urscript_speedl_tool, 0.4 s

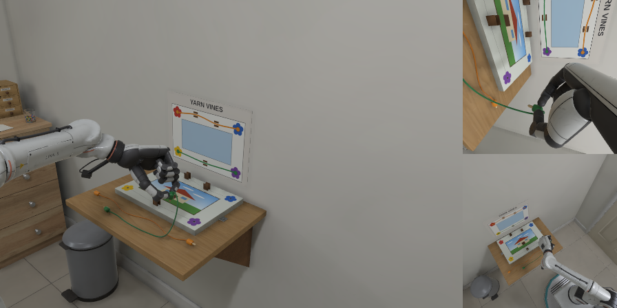R -148 520 889, 67 65 -35, 46 0 89, 2, tips 25 49 155, 26 80 157, 9 64 89, -15 61 80, -31 59 72. Base. Camera 690, 2 39 92, 100 -4 0

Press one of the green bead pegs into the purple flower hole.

speedl(in_tool([0.134, 0.119, 0.173, -0.01, -0.23, 0.02]), a=5)
rq_move(255)
set_thumb([0.000, 0.000, 0.000])
set_index([0.000, 0.000, 0.000])
set_middle([0.000, 0.000, 0.000])
set_ring([0.000, 0.000, 0.000])
set_little([0.000, 0.000, 0.000])
set_base([0.000, 0.000, 0.000])
